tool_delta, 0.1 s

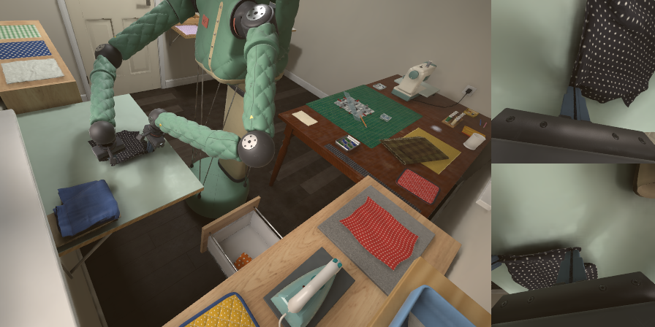R -456 837 793, -10 96 25, -71 11 -69, 2. L -328 838 898, -31 95 8, -64 -27 72, 2. Base. Camera 1663, 11 69 72, 99 -16 0

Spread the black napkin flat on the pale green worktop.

R503501500500501500501 L501498500500500500501 B500500500
